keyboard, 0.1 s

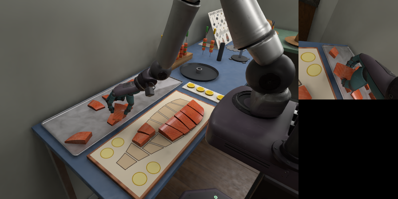R -109 478 602, -22 98 0, -97 -22 3, 37, tips 15 19 124, 23 71 125, 6 72 126, -10 41 61, -21 40 55. Base. Camera 571, 1 57 82, 100 -2 0

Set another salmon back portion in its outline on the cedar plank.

> d10 f1 i1 e7 j2 x15
